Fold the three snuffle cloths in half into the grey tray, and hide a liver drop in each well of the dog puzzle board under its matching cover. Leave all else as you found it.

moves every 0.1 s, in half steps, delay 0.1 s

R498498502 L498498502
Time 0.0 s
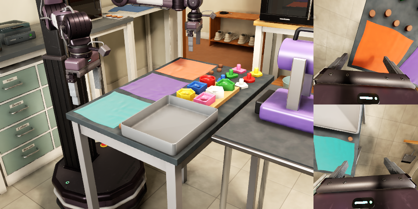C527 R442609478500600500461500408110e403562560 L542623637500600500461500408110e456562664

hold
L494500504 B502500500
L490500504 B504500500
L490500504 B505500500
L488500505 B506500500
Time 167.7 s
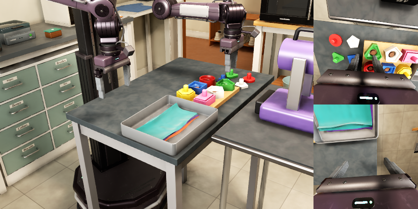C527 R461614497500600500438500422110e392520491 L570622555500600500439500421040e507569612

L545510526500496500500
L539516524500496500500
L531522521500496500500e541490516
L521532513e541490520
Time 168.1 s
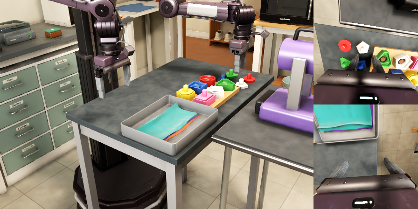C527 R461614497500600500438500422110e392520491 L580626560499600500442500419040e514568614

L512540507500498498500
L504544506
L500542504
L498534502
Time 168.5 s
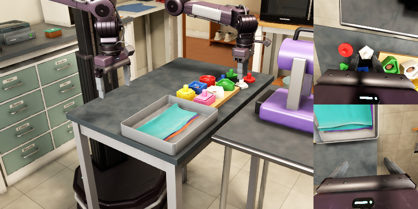C527 R461614497500600500438500422110e392520491 L583635562500600500443500418040e521566619

L498526502
L498518500
L498510500
hold
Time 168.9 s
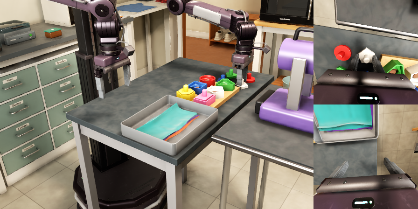C527 R461614497500600500438500422110e392520491 L583641562500600500443500418040e523565621

L498498502
hold
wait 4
L496498500
hold
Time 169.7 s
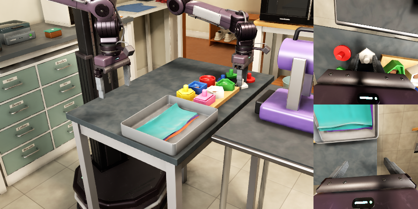C527 R461614497500600500438500422110e392520491 L583641562500600500443500418040e523565621

hold
hold
L498498502500500500497
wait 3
L500498500500500500497
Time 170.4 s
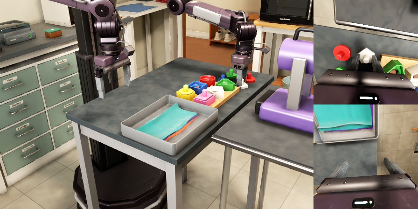C527 R461614497500600500438500421110e392520491 L583641562500600500443500418037e523566621

hold
L498498502500500500497
hold
L498498502498500500497
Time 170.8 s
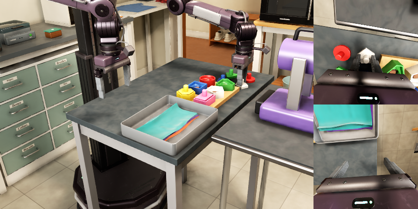C527 R461614497500600500438500422110e392520491 L583641562500600500443500418031e523565620

hold
L498498502500500500497
hold
L498498500500500500497
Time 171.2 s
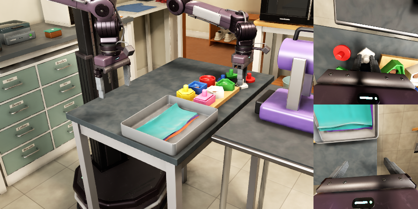C527 R461614497500600500438500421110e392520491 L583641562500600500443500418025e523566621

hold
L498498502500500500497
hold
L498498502500500500497
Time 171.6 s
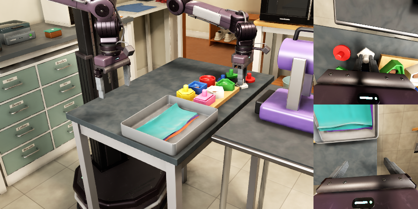C527 R461614497500600500438500422110e392520491 L583641562500600500443500418019e523565621

hold
L500498500500500500497
hold
L498498502
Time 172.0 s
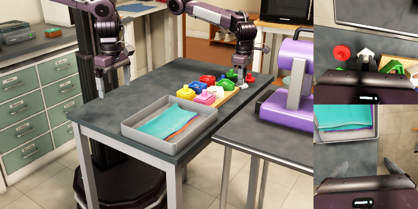C527 R461614497500600500438500422110e392520491 L583641561500600500443500418017e523565620

hold
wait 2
L498484502
L498468502
L498464500
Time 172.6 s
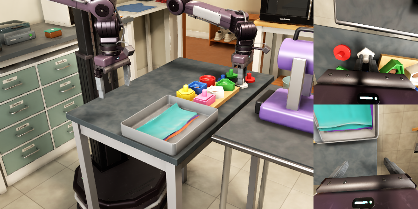C527 R461614497500600500438500421110e392520491 L583640562500600500443500418017e522566620

L498466500
L500468500
L498470500
L496474498
